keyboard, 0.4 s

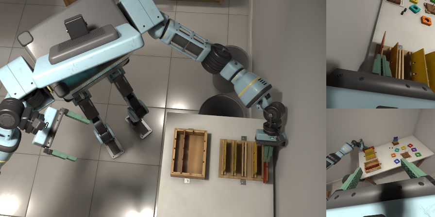R -311 1029 314, 82 52 -22, -25 -2 -97, 110. L 346 1466 354, -7 69 -72, -99 0 10, 2. Base. Camera 1533, -5 93 37, 100 5 0

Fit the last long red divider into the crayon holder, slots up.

L> a3 r60 x2
